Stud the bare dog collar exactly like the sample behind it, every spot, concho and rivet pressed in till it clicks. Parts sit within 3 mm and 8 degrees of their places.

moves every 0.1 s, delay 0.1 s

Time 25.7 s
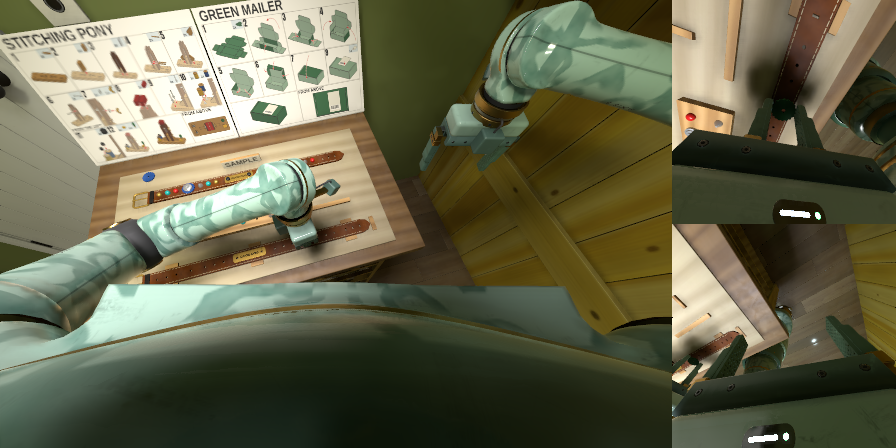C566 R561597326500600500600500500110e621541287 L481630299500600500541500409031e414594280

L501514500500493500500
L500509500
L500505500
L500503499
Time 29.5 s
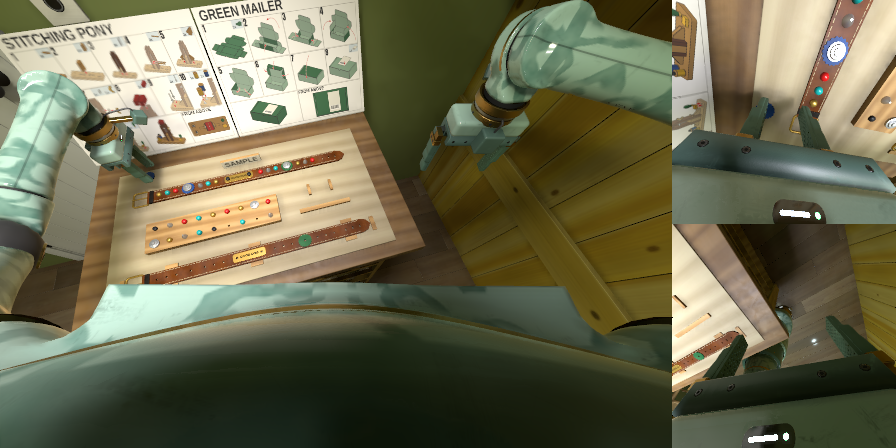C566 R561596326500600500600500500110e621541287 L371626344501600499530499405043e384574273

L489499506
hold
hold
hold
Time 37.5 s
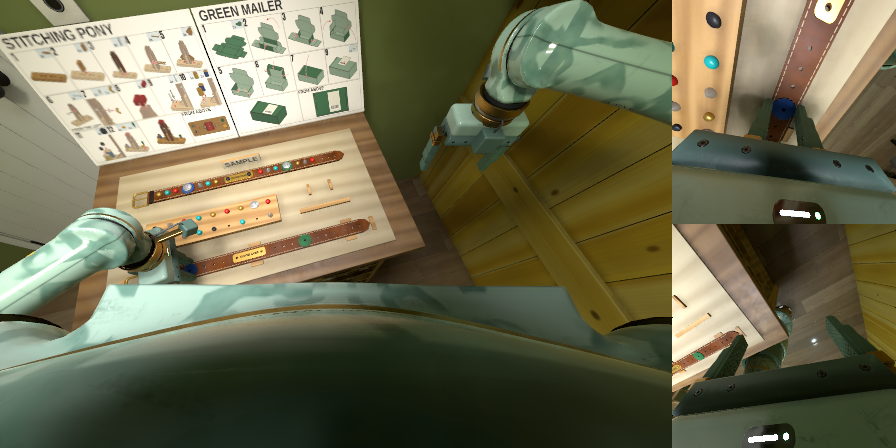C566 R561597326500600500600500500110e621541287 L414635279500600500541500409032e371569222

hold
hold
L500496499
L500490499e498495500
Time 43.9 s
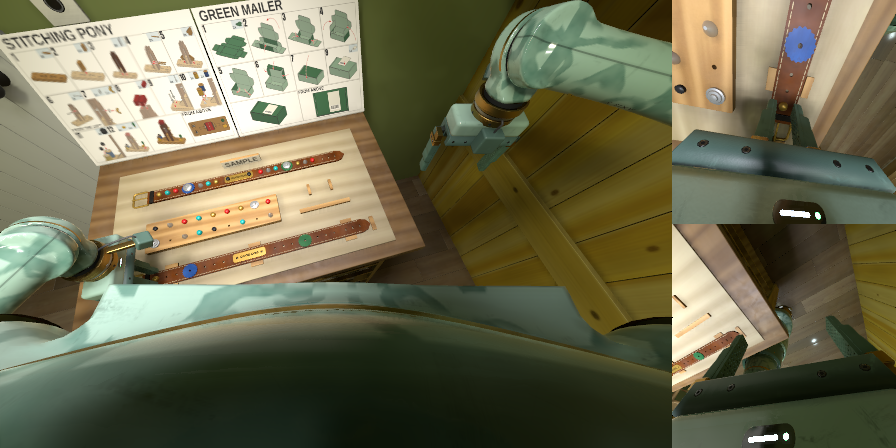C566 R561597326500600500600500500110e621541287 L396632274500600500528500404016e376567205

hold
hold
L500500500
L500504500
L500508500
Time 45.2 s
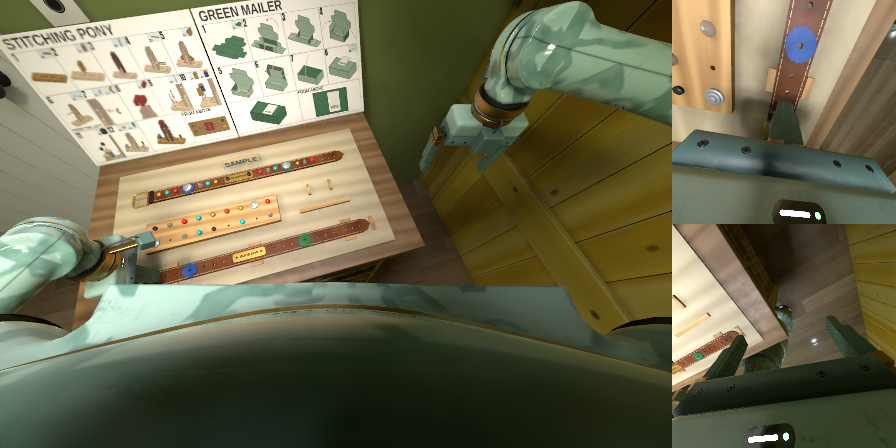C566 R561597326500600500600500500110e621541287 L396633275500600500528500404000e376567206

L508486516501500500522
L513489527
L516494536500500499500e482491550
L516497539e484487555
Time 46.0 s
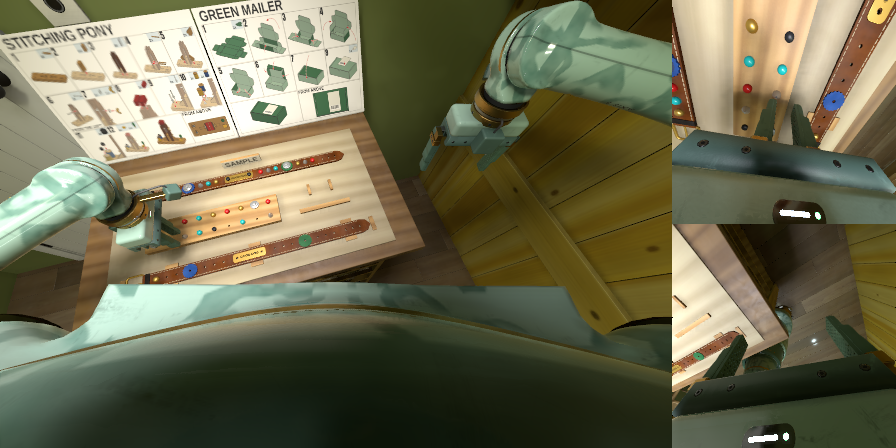C566 R561597326500600500600500500110e621541287 L407628302500600499529499404022e370569239

L518501539501501500500e520529535
L513500528e515518525
L506499513
L501499502
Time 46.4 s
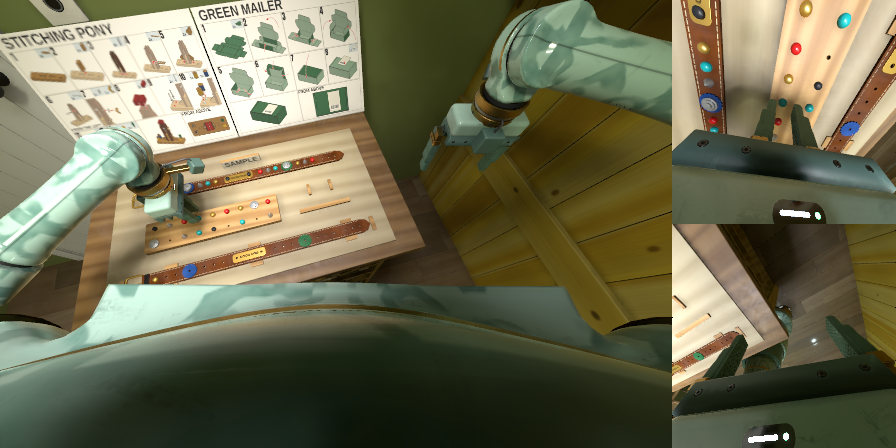C566 R561596326500600500600500500110e621541286 L412628313500600500528500404022e376577250

L500500499
hold
L500503499
L499509498
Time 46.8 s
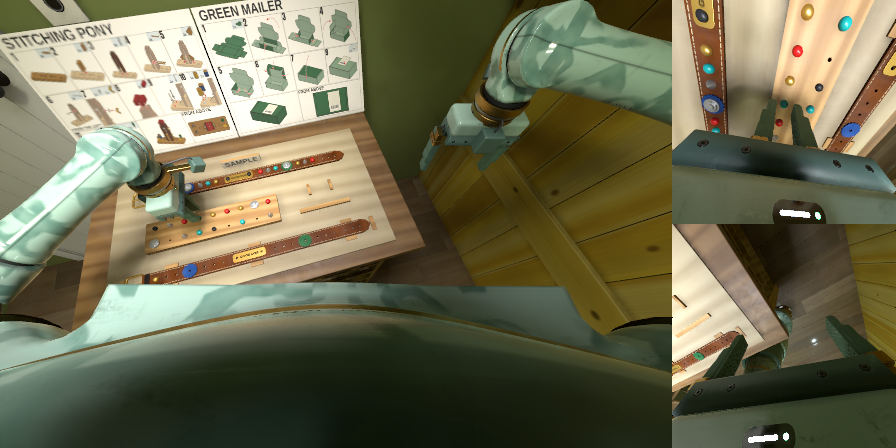C566 R561596326500600500600500500110e621541286 L412628313500600500528500404022e376577250

L498512498
L499510499
L500506500
hold
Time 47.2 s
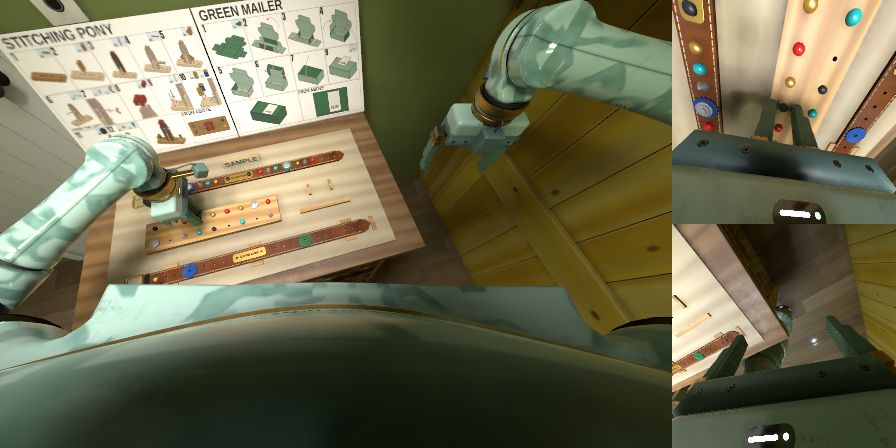C566 R561596326500600500600500500110e621541287 L411632313500600500528500404022e377579249

hold
L500499499500500500478
hold
hold
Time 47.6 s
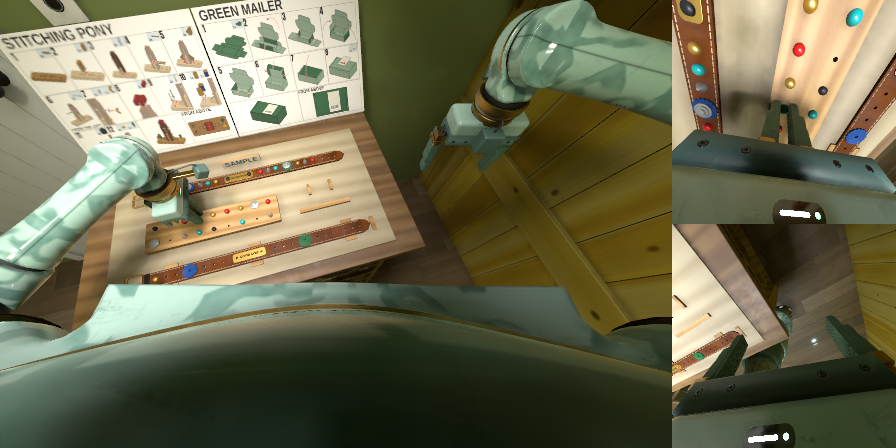C566 R561596326500600500600500500110e621541287 L411633313500600500528500404012e377580249

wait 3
L500495500
L500490499
L498487492
L495488484
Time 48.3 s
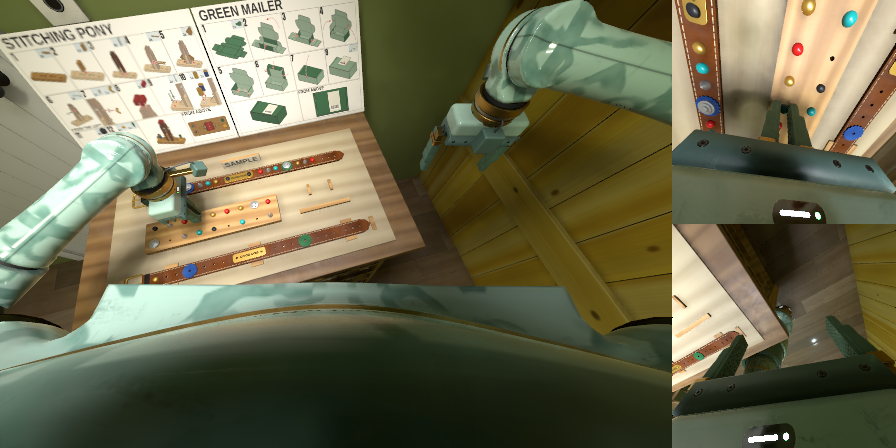C566 R561596326500600500600500500110e621541286 L411630312500600500528500404012e377578249

L492493474e486482478
L489497466e484476470
L487499460e483468467
L488500458e487472463
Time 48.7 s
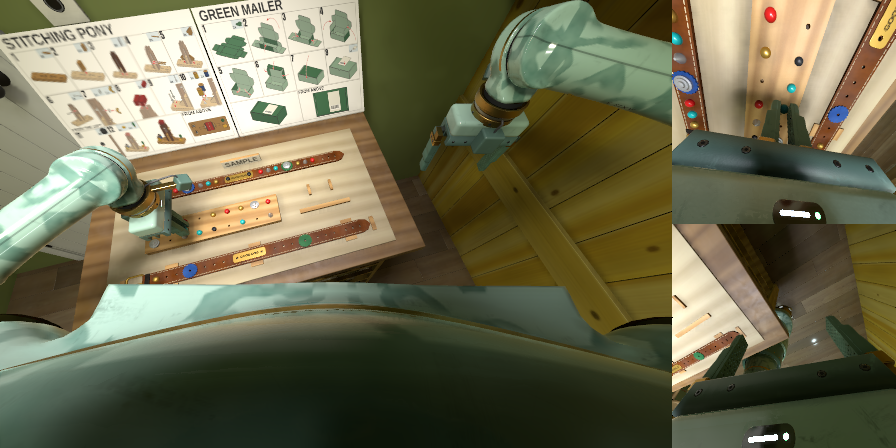C566 R561597326500600500600500500110e621541287 L407628298500600501528501404012e369567237

L489502457e498490454
L487503456499499500500e509503446
L487504459e514506447
L489504466e515505457
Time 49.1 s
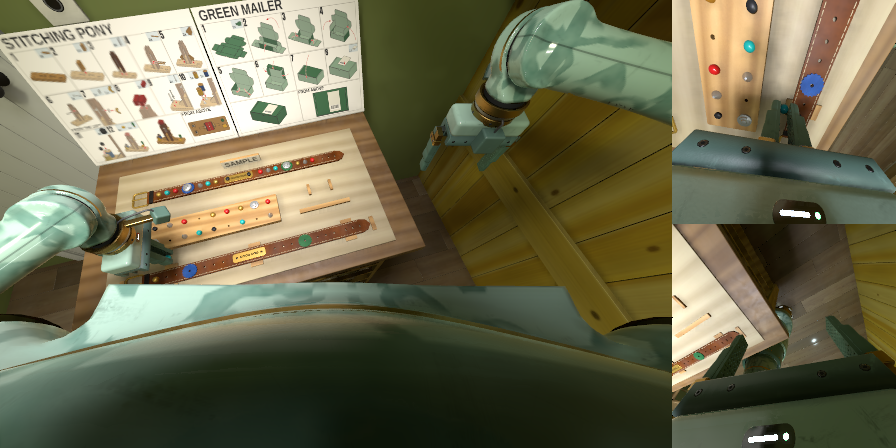C566 R561597326500600500600500500110e621541287 L403628281501600501528500404012e371565215

L493503480499500501500
hold
hold
hold
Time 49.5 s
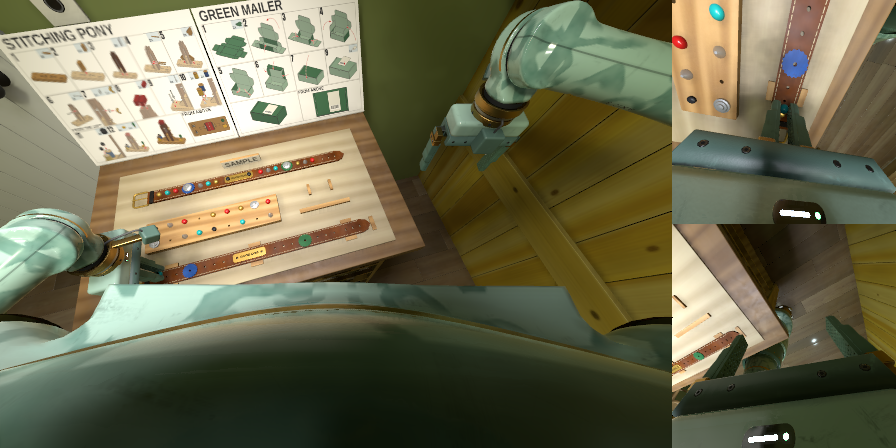C566 R561597326500600500600500500110e621541287 L401629276500600500528500404012e374566209

L501506499
L501512499
L501513499
L500510499
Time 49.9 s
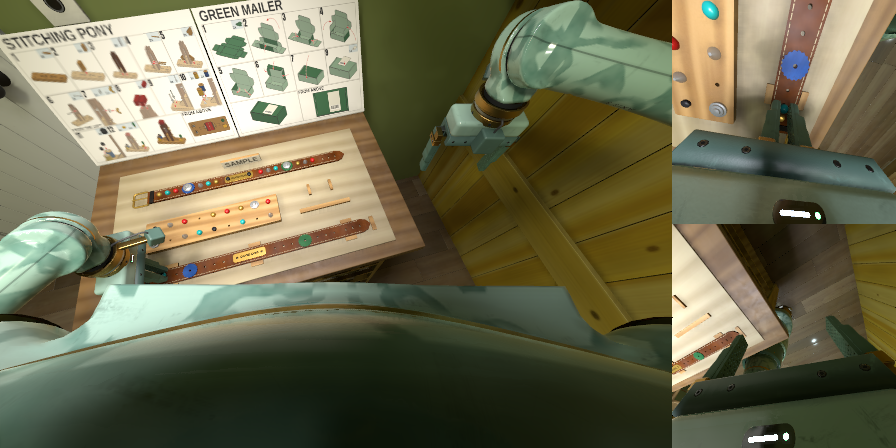C566 R561597326500600500600500500110e621541287 L401633276500600500528500404012e375567209

L500508500
L500506500
L500507499
L500509499
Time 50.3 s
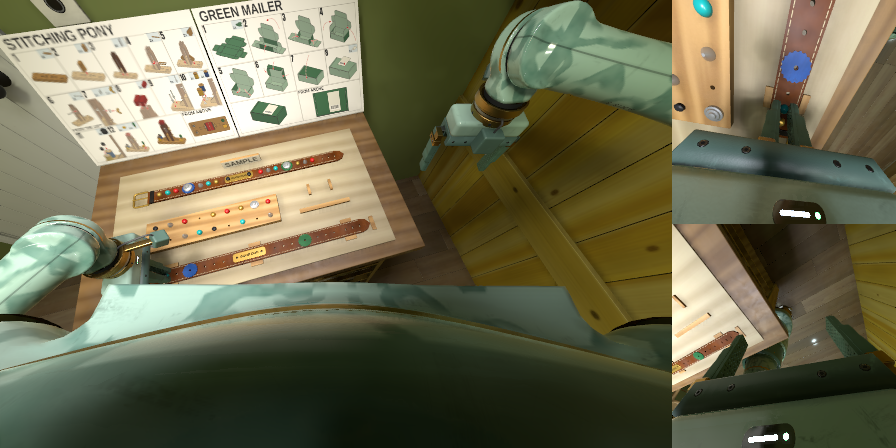C566 R561597326500600500600500500110e621541287 L401635276500600500528500404012e375568209

hold
hold
L500504499
L500501499499500500510
L500500499
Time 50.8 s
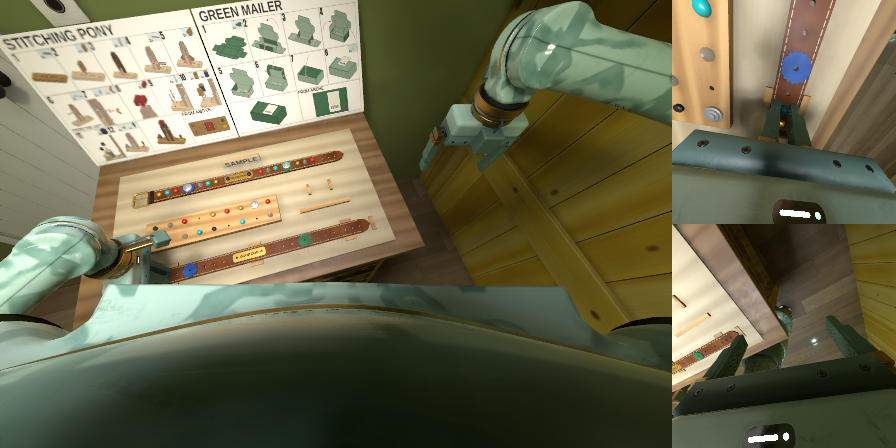C566 R561597326500600500600500500110e621541287 L401635276500600500528500404012e375568209

L500500500
hold
L500499500
L500495500
L500490500
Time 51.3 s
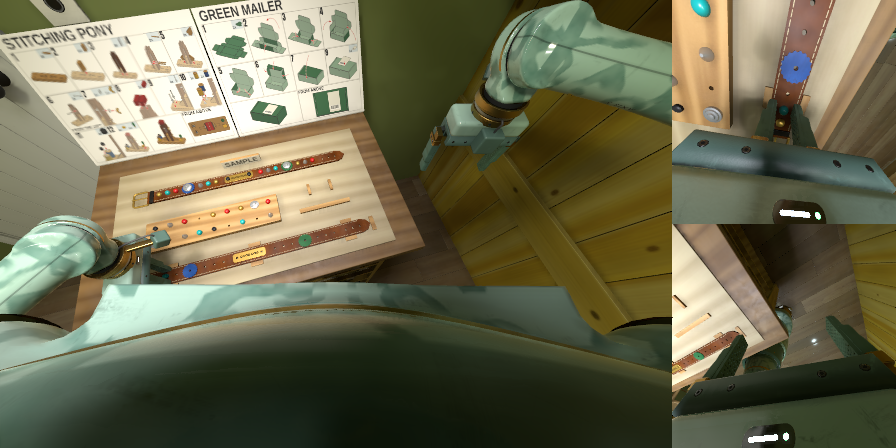C566 R561597326500600500600500500110e621541287 L401635276500600500528500404022e375568209

L500492500
hold
hold
L501500499500500500478
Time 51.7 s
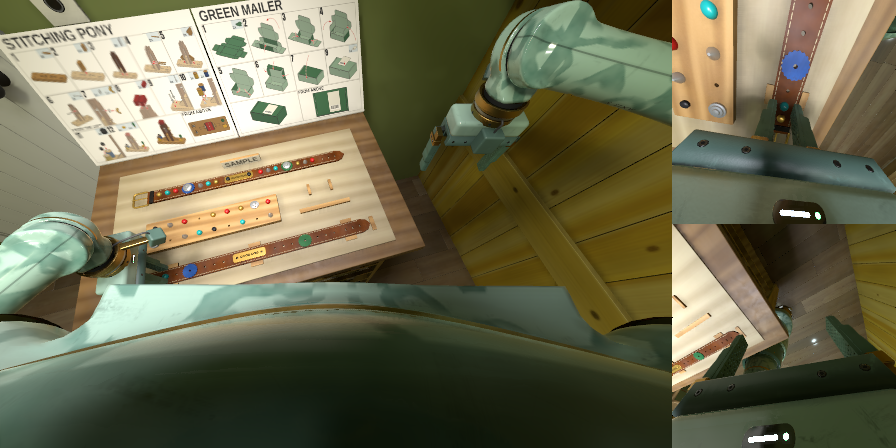C566 R561597326500600500600500500110e621541287 L401632276500600500528500404022e374566210

hold
hold
L500499500
L500500500
L500504500
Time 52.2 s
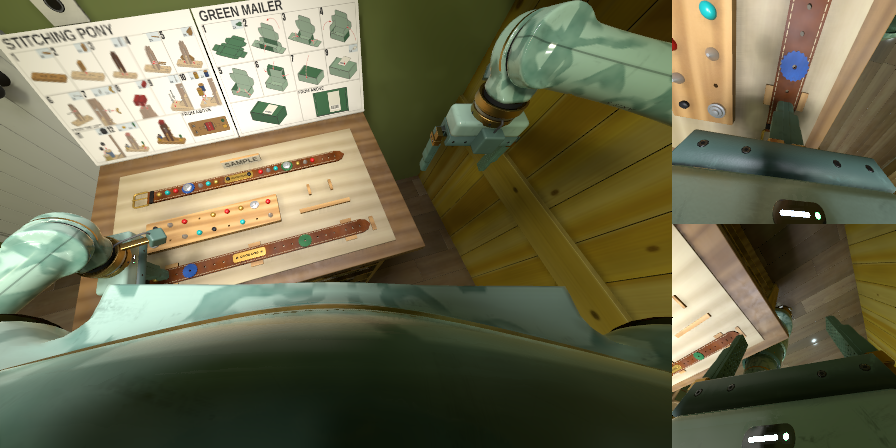C566 R561597326500600500600500500110e621541287 L401632276500600500528500404000e374566210

L500508500e504508497
L500510500
L499513499
L499513499
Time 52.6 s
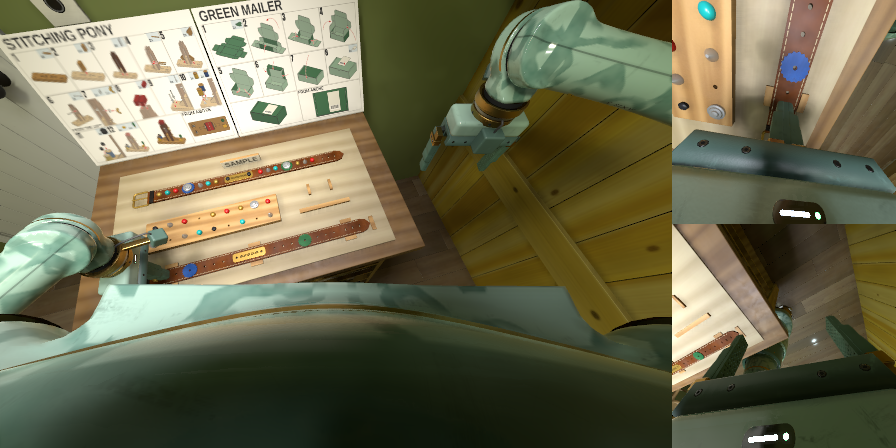C566 R561597326500600500600500500110e621541287 L401633277499600500528500404000e374568210

hold
hold
L499505499
L499497501
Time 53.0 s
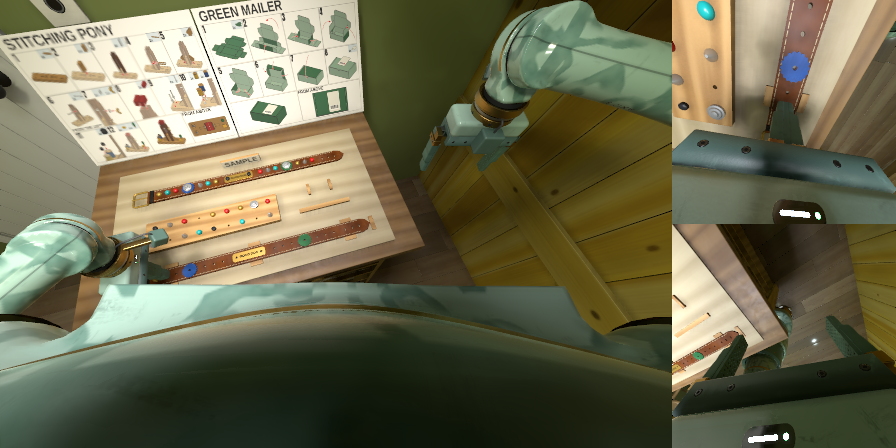C566 R561597326500600500600500500110e621541287 L401633277499600500528500404000e374568210

L500491509
L501487518501500499522
L503489532
L504493543
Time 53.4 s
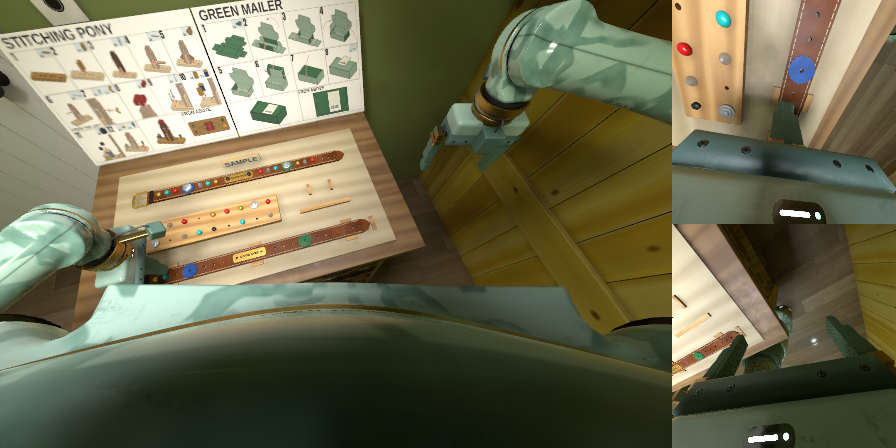C566 R561596326500600500600500500110e621541287 L401630280500600500528500404009e372565214

L502496546
L501498543e501509541
L503499541e511526532
L504501539e515530530
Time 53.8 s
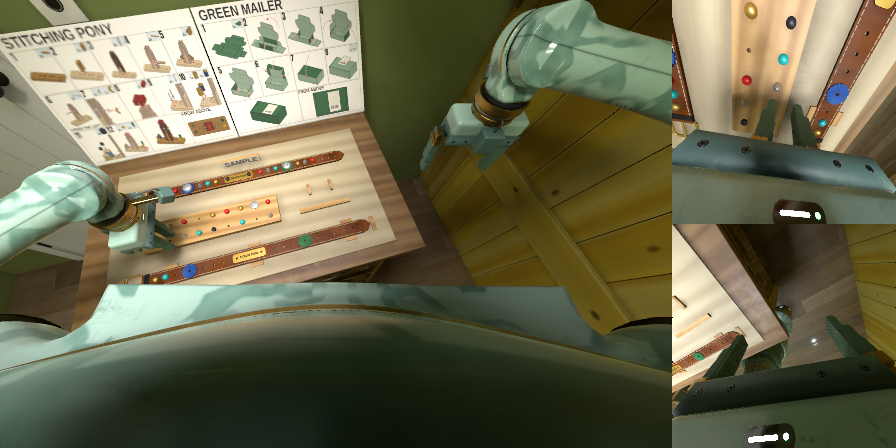C566 R561596326500600500600500500110e621541286 L402628300500600500529500404022e369566238

L503501531
L502501516
hold
hold
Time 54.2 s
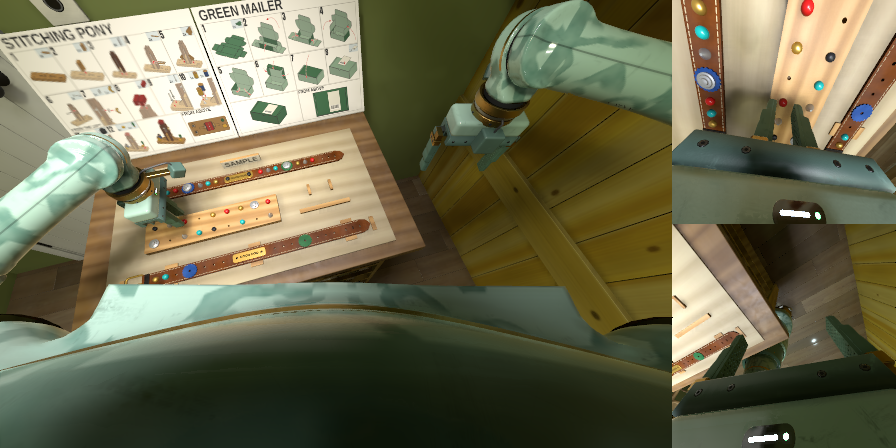C566 R561597326500600500600500500110e621541286 L403628310500600500529500404022e372572244

hold
hold
L500505500
L500510500
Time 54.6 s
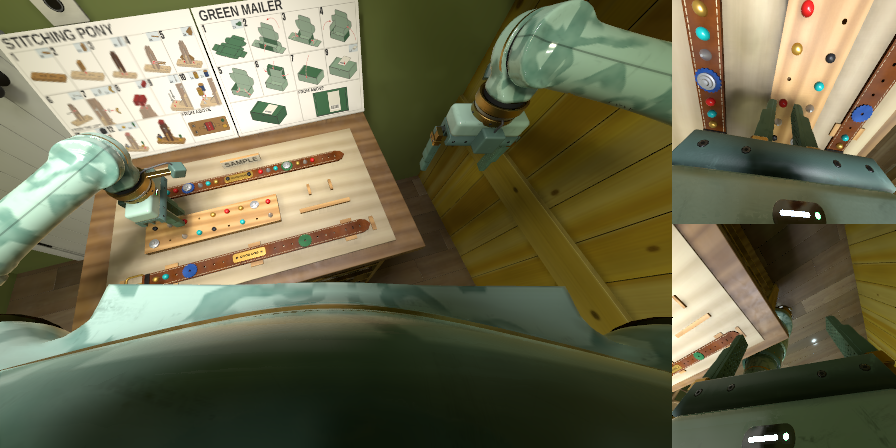C566 R561597326500600500600500500110e621541286 L403629310500600500529500404022e372573244

L500511500
L500507500
hold
hold
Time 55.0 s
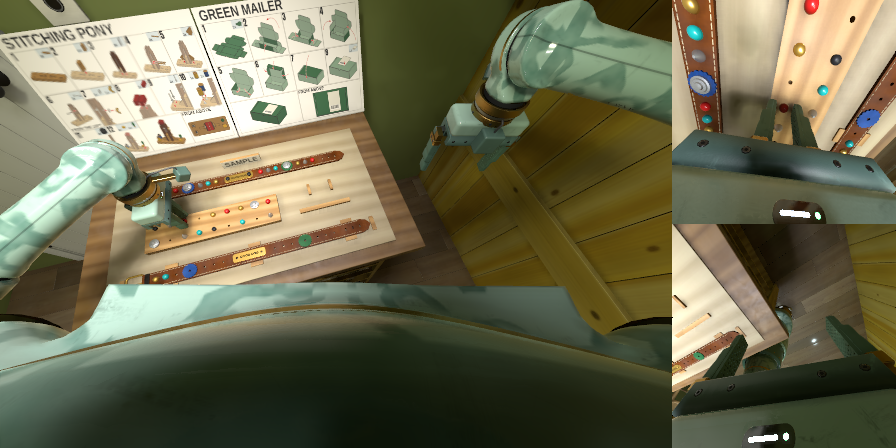C566 R561596326500600500600500500110e621541286 L403632310500600500529500404022e373575244

L500500499500500500478
hold
hold
hold
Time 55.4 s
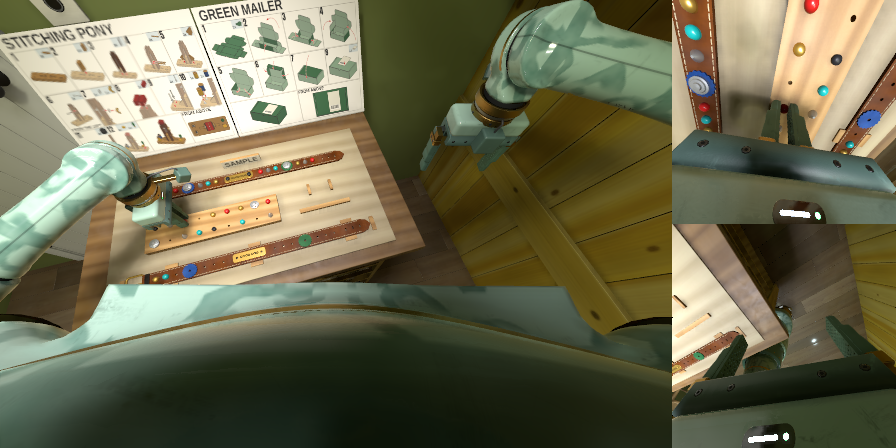C566 R561597326500600500600500500110e621541287 L403633310500600500529500404012e373575244

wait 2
L500495500
L500490499
L501487492
L502488483
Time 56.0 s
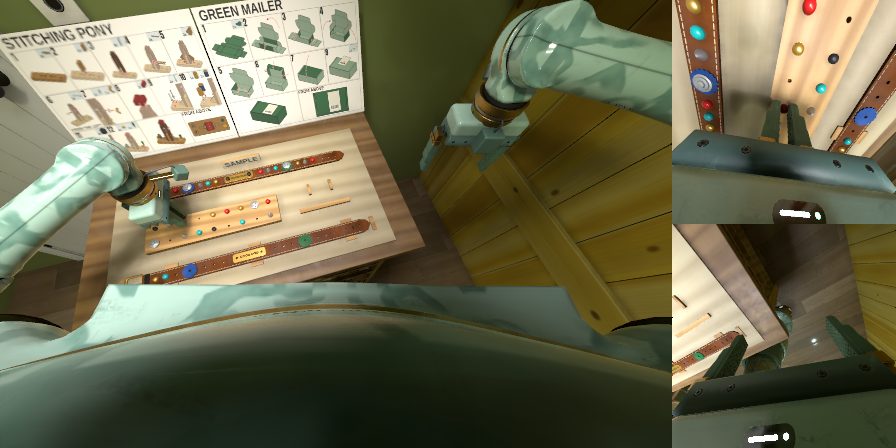C566 R561597326500600500600500500110e621541286 L403629309500600500529500404012e372572243

L502492470e488478479
L503497459e487472472
L505500452e491477465
L505502450e501495456
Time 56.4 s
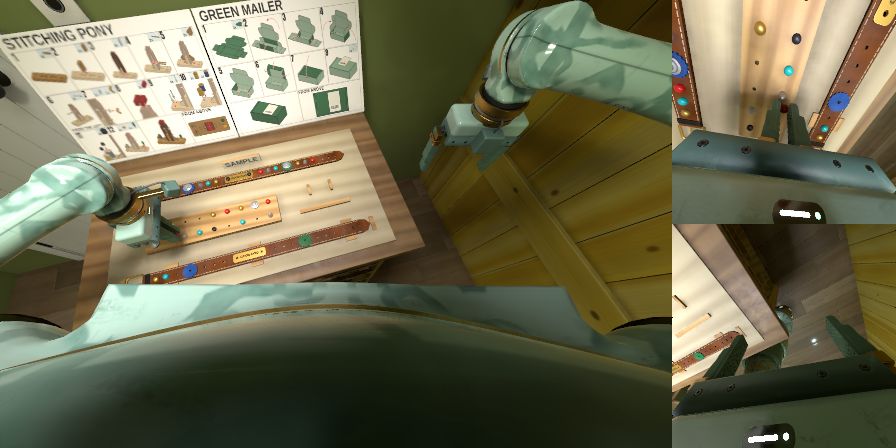C566 R561597326500600500600500500110e621541287 L405628294500600501528501404012e367562232

L504504454e508507453
L502505460e511508456
L501504474
hold
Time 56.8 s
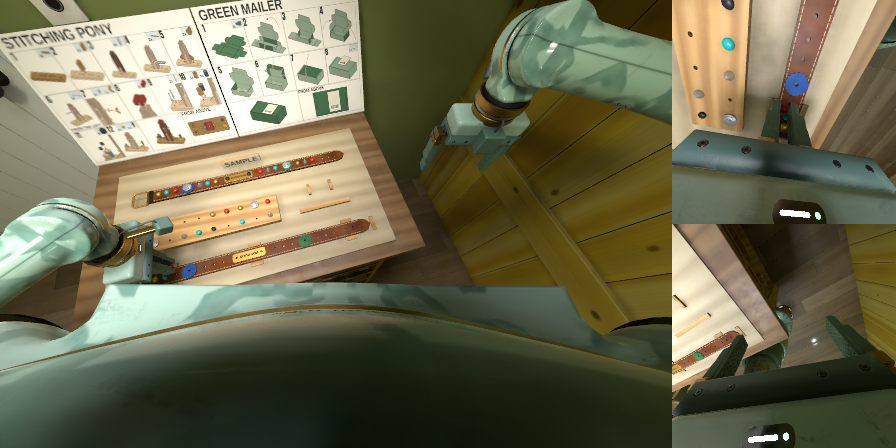C566 R561596326500600500600500500110e621541287 L406629279501600501528500404012e370564217

hold
hold
L500506499
L500512499
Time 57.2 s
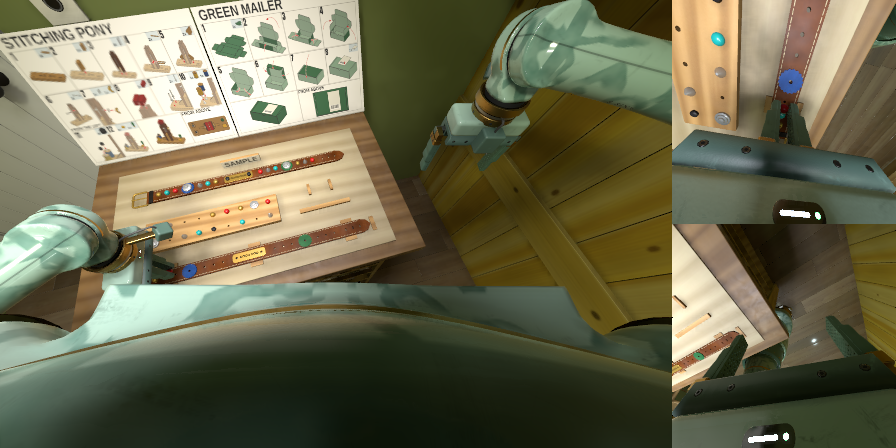C566 R561596326500600500600500500110e621541286 L406630277500600500528500404012e371564214

L500513500
L500510500
L501507500
L500508500
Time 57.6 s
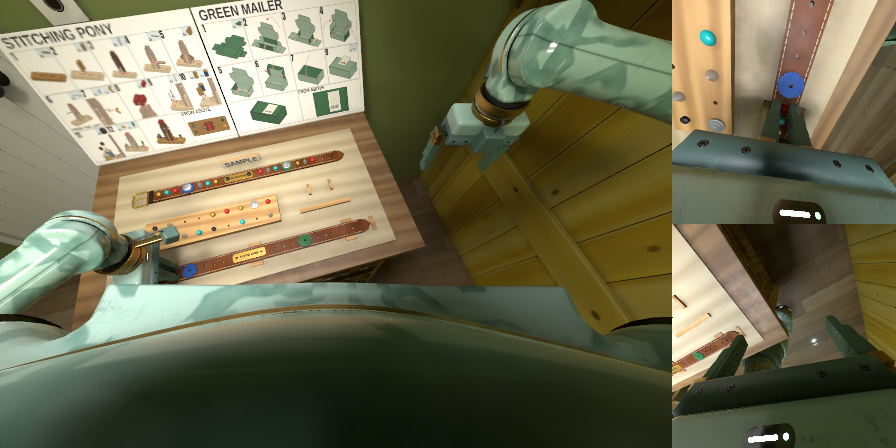C566 R561596326500600500600500500110e621541287 L406634278500600500528500404012e372566215

L500507500
L500509500
hold
hold
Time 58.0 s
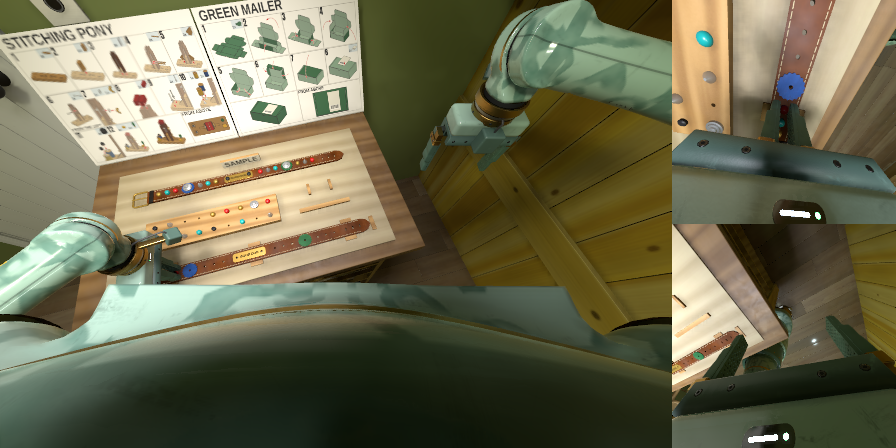C566 R561596326500600500600500500110e621541287 L406635278500600500528500404012e372567215

L499504499
L500501499500500500510
L500500500
hold
hold
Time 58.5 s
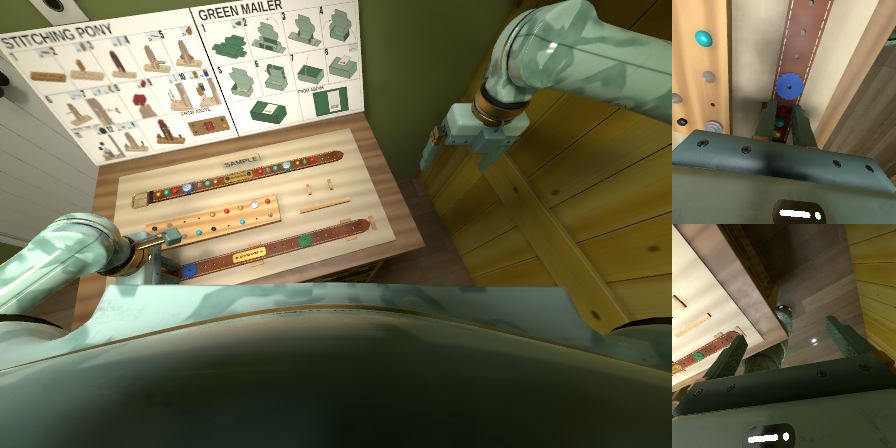C566 R561596326500600500600500500110e621541287 L406635277500600500528500404021e372567215

L500499500
L500494500
L500490499
L500492499
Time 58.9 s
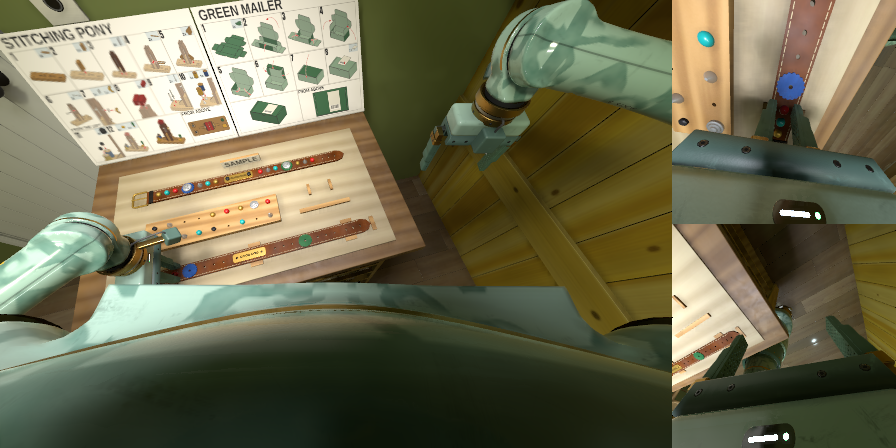C566 R561596326500600500600500500110e621541286 L406633278500600501528501404022e372565214

hold
hold
L500500500499500500478
hold
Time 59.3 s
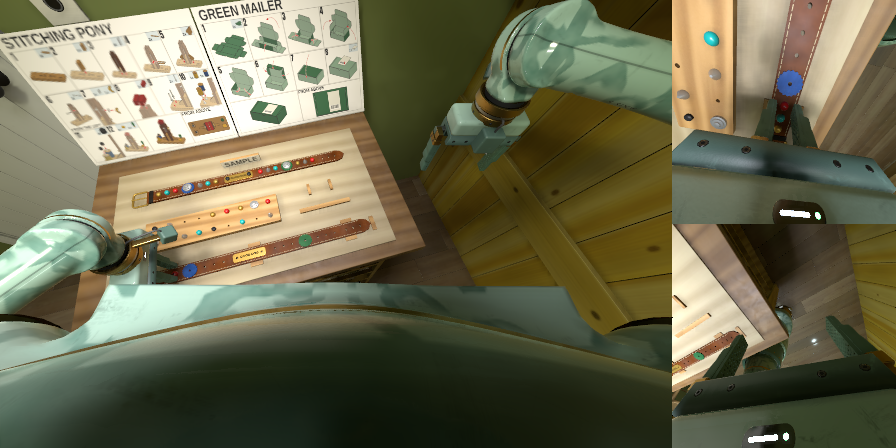C566 R561596326500600500600500500110e621541286 L406632277500600501528500404022e371565214

L500500500500500500500
hold
hold
L500504499
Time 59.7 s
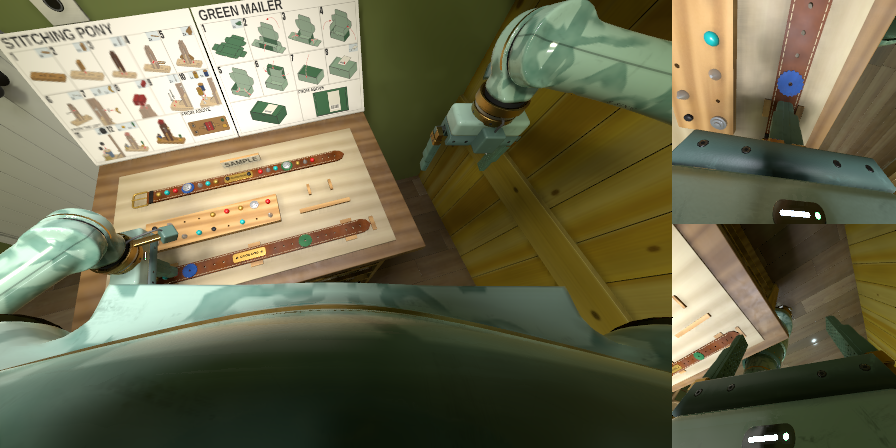C566 R561596326500600500600500500110e621541287 L406632277500600500528500404000e371565215

L500508499e505508496
L500510500e505509498
L500513499
L500513499
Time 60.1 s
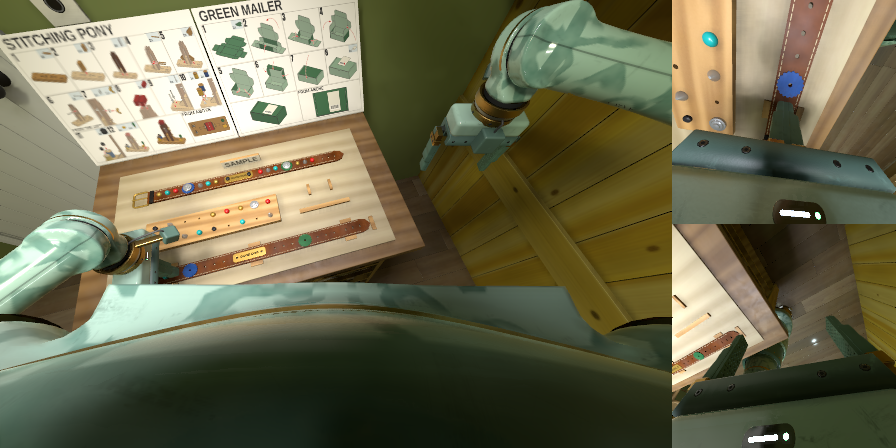C566 R561597326500600500600500500110e621541287 L406633278500600501528501404000e372566215

hold
hold
L500504499
L498497500
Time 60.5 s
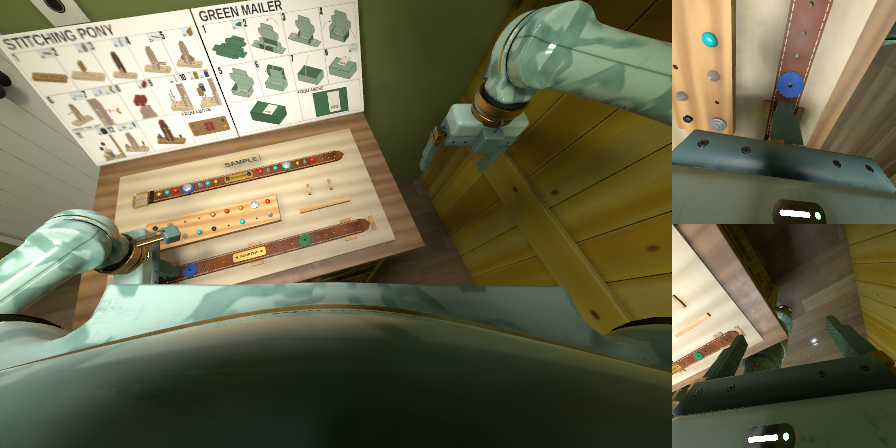C566 R561597326500600500600500500110e621541287 L406633278499600501528501404000e371566216

L494490506
L487486513500500500531
L476488524500500500500
L467492534
